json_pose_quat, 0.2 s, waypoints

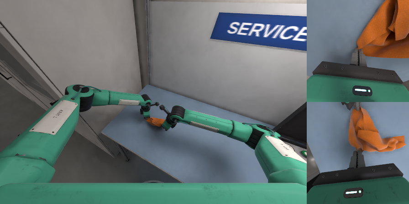R 515 -73 86, 20 28 -94, 82 -58 0, 2. L 635 55 14, 1 0 -100, -99 -15 -1, 2. Base. Head 0 46. Camera 137 -1 722, 70 0 -72, 0 -100 0
{"right": {"position": [0.515, -0.073, 0.086], "rotation": [0.078, -0.875, -0.452, -0.154], "gripper": 0.002}, "left": {"position": [0.635, 0.055, 0.014], "rotation": [0.004, -0.759, 0.651, -0.003], "gripper": 0.002}, "base": [0.000, 0.000, 0.000], "head": [0.000, 0.798]}

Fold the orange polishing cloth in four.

{"right": {"position": [0.516, -0.074, 0.090], "rotation": [0.077, -0.876, -0.452, -0.151], "gripper": 0.000}, "left": {"position": [0.634, 0.057, 0.017], "rotation": [0.004, -0.764, 0.645, -0.002], "gripper": 0.000}, "head": [0.001, 0.798]}
